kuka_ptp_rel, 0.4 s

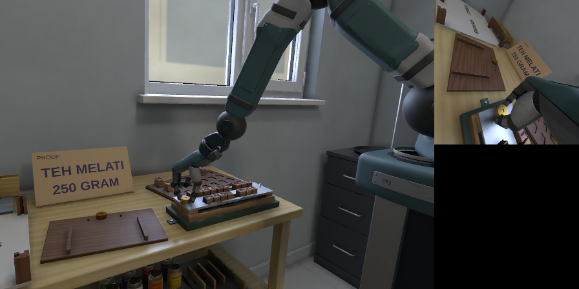R joints 56 40 118 -15 0, 368 -431 66, 0 0 -100, 56 -83 0, 11, tips 14 28 125, 15 64 125, 6 45 70. Torso joints 626. Base. Camera 724 213 365, -56 -80 -20, -82 56 5

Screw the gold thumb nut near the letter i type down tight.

GRIP(16.5)
SET_thumb({thumb_x -11.0, thumb_y -8.4, thumb_z 1.3})
SET_index({index_x 7.9, index_y 8.0, index_z 1.6})
